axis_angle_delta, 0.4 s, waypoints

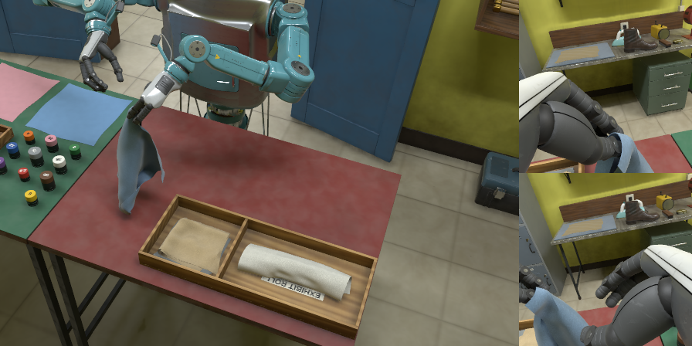R 576 -93 1108, 29 73 -62, 93 -37 0, 36, tips 15 22 124, 22 72 125, 4 73 126. L 652 14 1087, 18 -55 -81, -98 -18 -10, 0, tips 15 -37 126, 23 -51 126, 5 -51 126. Base. Camera 1621 640 2025, -68 -20 -70, -34 94 6

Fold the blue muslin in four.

right gripper: 3.5; thumb: 0.0 0.1 0.0; index: 0.0 0.0 0.0; middle: 0.0 -0.1 0.0
left position: 0.0 0.0 0.0; gripper: 0.0; thumb: 0.1 -2.2 -0.8; index: -0.3 1.3 -0.5; middle: 0.0 0.6 -0.3
base: 0.0 0.0 0.0
